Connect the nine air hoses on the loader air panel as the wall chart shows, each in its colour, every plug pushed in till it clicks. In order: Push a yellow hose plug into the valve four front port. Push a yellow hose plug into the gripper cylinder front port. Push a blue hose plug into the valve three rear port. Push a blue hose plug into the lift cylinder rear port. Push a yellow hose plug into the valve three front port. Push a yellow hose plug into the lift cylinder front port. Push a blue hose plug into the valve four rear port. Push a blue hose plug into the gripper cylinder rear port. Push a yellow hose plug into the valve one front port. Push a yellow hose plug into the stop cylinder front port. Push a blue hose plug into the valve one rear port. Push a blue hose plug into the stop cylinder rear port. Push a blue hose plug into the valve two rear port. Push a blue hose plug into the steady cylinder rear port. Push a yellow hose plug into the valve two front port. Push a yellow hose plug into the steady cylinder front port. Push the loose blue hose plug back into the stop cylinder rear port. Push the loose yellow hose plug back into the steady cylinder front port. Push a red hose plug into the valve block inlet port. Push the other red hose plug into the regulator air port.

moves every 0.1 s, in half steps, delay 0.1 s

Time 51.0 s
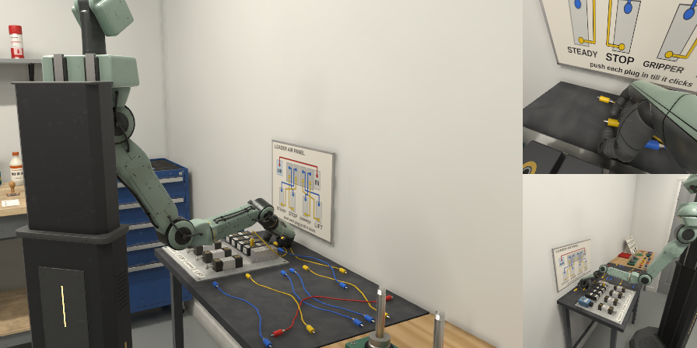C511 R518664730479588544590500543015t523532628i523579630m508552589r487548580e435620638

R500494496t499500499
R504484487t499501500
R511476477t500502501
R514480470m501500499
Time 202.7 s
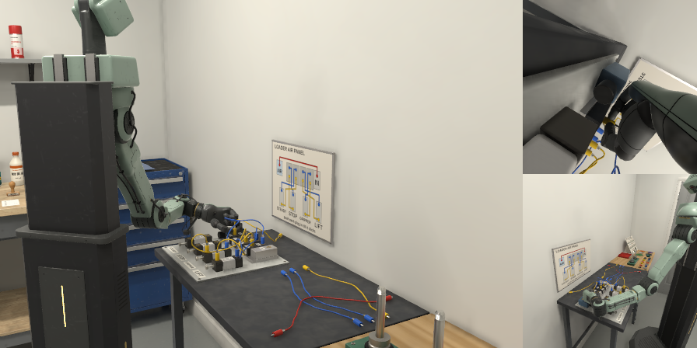C511 R479647726558521421579508561000t522542628i524568631m508554575r486552567e407613669

R500498500500500500500
hold
R499500498
hold
R500500500
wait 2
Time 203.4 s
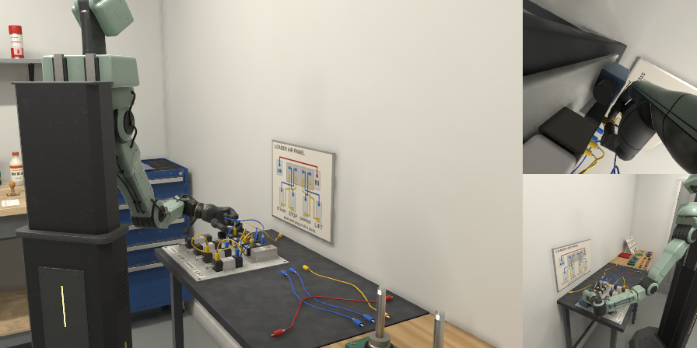C511 R479647726558521421579508560000t523542629i525568631m508554575r486552567e407613669

hold
Ri504481488
Rt501509496i502490495
Rt500499500i500499500
Ri500501500
Rt500499500
Rt500499500i500501500
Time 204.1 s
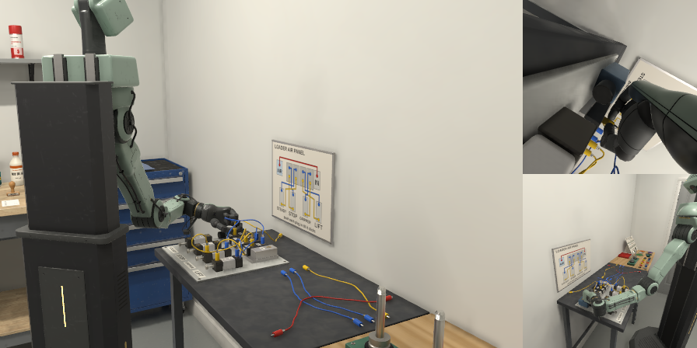C511 R479647726558521421579508561002t522540629i524569632m508554575r486552567e407613669

Rt500498500i500502500
Rt500494500i499506499m500500501r500499501
Rt500492500i498512499m500499507r500498506
Rt500494500i499508499r500499507
Rt500498500m500500507r500500508
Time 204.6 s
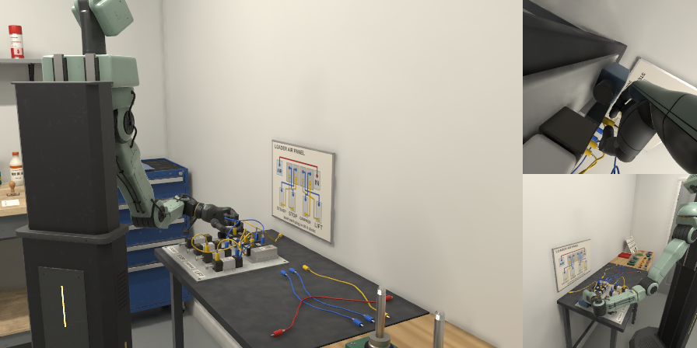C511 R479647726558521421579508560014t522533629i523579631m508553581r487550572e407613669

Rt500501500m499500507r500499506
Ri500499500m499500506r500498505
Rm500500505
Rm500500502
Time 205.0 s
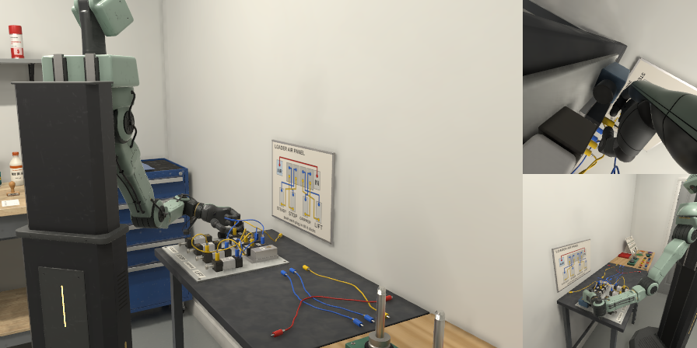C511 R479647726558521421579508561013t522534629i523579630m508553588r487548579e407613669

R497500499m500500501r500500501
R496500500
R493496504
R488488513
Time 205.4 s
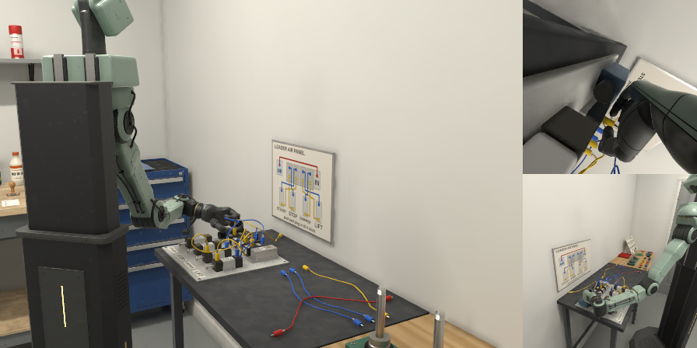C511 R479646726558521421579508561012t522534629i523578630m508553589r487548580e406613669

R489472517
R489456517
R495440512513502500500
R508428507533502499500
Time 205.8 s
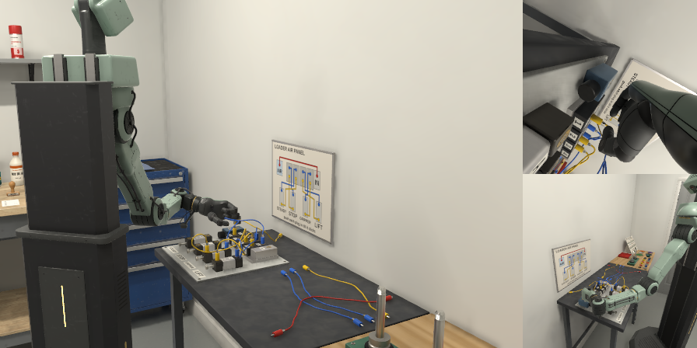C511 R476637730558525422579505561012t522534629i523578630m508553589r487548580e405612670

R520424503550504497500
R530422507570508496500
R537424510583508496500
R552430514590512497500
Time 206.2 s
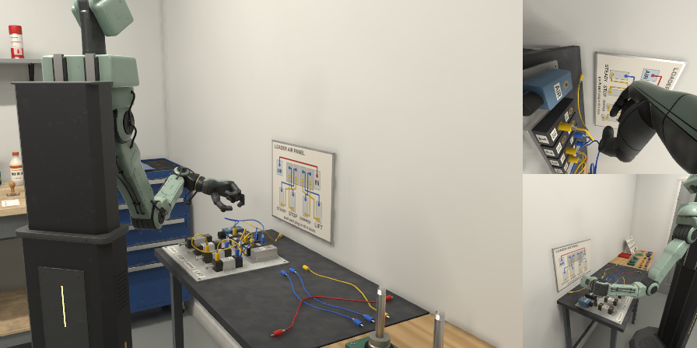C511 R482621732555560442582474551012t522534629i523578630m508553589r487548580e408614666

R571442520594518499500
R588462527589522502500
R598486533579524505500
R595514532570524509500
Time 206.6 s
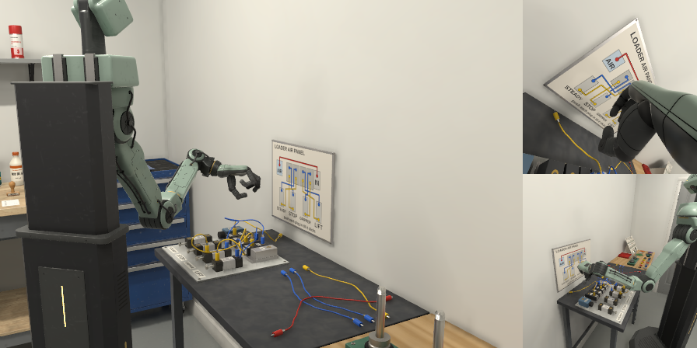C511 R500614740548586484588453511012t522534629i523578630m508553589r487548580e418612667

R584536529564524512500
R568562524560524517500
R552582518556526521500
R540598513552528523500
